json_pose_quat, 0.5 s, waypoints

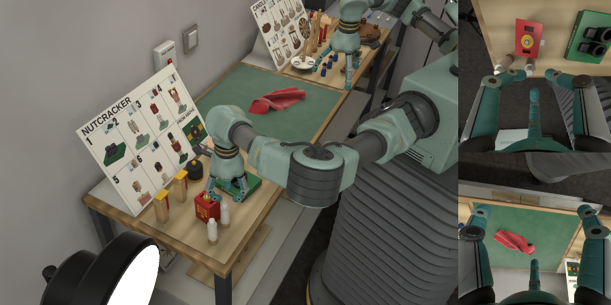R 383 9 242, 0 0 -100, 0 100 0, 142, tips 0 -82 147, 71 41 147, -71 41 147. L 261 559 132, 0 0 -100, 78 -63 0, 35, tips 0 28 147, 21 -12 146, -21 -12 146. Base. Camera -334 996 931, 60 -45 -66, -60 -80 -1
{"right": {"position": [0.383, 0.009, 0.242], "rotation": [0.002, -0.001, -1.000, 0.000], "gripper": 0.142, "thumb": [0.000, -0.082, 0.147], "index": [0.071, 0.041, 0.147], "middle": [-0.071, 0.041, 0.147]}, "left": {"position": [0.261, 0.559, 0.132], "rotation": [0.002, 0.903, 0.430, 0.000], "gripper": 0.035, "thumb": [0.000, 0.028, 0.147], "index": [0.021, -0.012, 0.146], "middle": [-0.021, -0.012, 0.146]}, "base": [0.000, 0.000, 0.000]}

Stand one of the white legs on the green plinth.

{"left": {"position": [0.260, 0.568, 0.121], "rotation": [-0.001, 0.890, 0.455, 0.000], "gripper": 0.037, "thumb": [0.000, 0.027, 0.147], "index": [0.023, -0.014, 0.147], "middle": [-0.023, -0.014, 0.147]}}
